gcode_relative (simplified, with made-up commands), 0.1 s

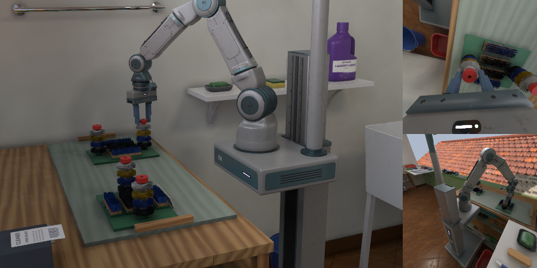R 369 -347 1022, 0 -1 -100, 95 30 0, 41. Base. Camera 896 1451 1465, -38 -89 -26, -92 40 -2

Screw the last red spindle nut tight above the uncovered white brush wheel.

G91 G1 X0.0 Y0.0 Z0.0 A0.0 B0.0 C0.1 S0.7
